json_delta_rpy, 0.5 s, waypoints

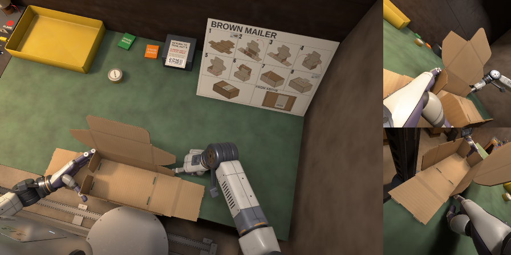R 385 -286 904, 3 -25 -97, -12 96 -26, 0, tips 27 83 87, 27 144 97, 5 41 64, -10 38 59, -21 37 54. L 274 55 931, 0 -100 -8, -100 0 -1, 96, tips 5 30 113, 26 -138 103, 5 -143 112, -16 -136 107, -31 -124 84. Base. Camera 208 -292 1871, 32 7 -94, 25 -97 1

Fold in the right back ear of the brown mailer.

{"right": {"position": {"x": -68.2, "y": 12.6, "z": 2.2}, "rotation": {"roll": -0.1, "pitch": -0.2, "yaw": -12.7}, "thumb": {"thumb_x": 0.3, "thumb_y": -0.2, "thumb_z": 0.0}, "index": {"index_x": 1.7, "index_y": 3.9, "index_z": -6.1}, "middle": {"middle_x": 0.0, "middle_y": 0.0, "middle_z": -0.1}, "ring": {"ring_x": 0.2, "ring_y": 0.2, "ring_z": -0.1}, "little": {"little_x": 0.2, "little_y": 0.0, "little_z": -0.1}}, "left": {"position": {"x": 0.0, "y": 0.8, "z": -5.0}, "rotation": {"roll": -1.4, "pitch": 1.0, "yaw": 0.1}, "thumb": {"thumb_x": -2.5, "thumb_y": -1.9, "thumb_z": 0.8}, "index": {"index_x": 0.5, "index_y": 3.4, "index_z": 3.2}, "middle": {"middle_x": 0.0, "middle_y": 0.0, "middle_z": 0.1}, "ring": {"ring_x": 0.0, "ring_y": 0.8, "ring_z": 0.8}, "little": {"little_x": -2.7, "little_y": 0.1, "little_z": 0.1}}, "base": {"forward": -0.1, "left": 0.6, "turn_left": 0.0}}
